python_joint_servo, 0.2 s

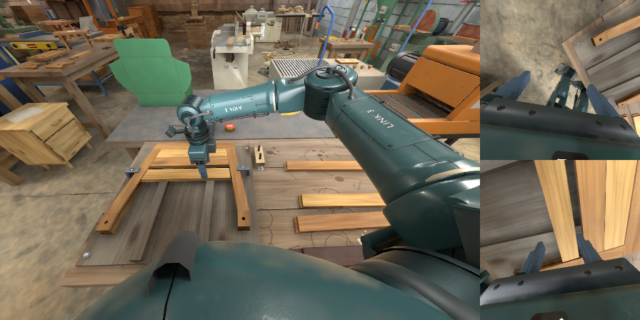R joints 94 13 -105 81 -83 77 -8, 489 -16 90, 0 0 -100, 96 -26 0, 62. L joints 37 121 -18 136 123 -87 61, 242 359 269, 1 0 -100, 50 -87 0, 110. Torso joints 391. Base. Head -17 46. Camera 106 -24 500, 66 -20 -72, -29 -96 0
right.servo_j([1.647, 0.221, -1.834, 1.413, -1.455, 1.338, -0.135])
right.gripper.move(0.062)
left.servo_j([0.642, 2.108, -0.311, 2.377, 2.141, -1.516, 1.063])
left.gripper.move(0.110)
torso.move(0.391)
base.move(0.000, 0.000, 0.000)
head.move(-0.295, 0.803)

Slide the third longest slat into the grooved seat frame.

right.servo_j([1.674, 0.406, -1.856, 1.632, -1.482, 1.324, -0.103])
left.servo_j([0.641, 2.109, -0.305, 2.375, 2.145, -1.520, 1.063])
torso.move(0.390)
head.move(-0.294, 0.803)
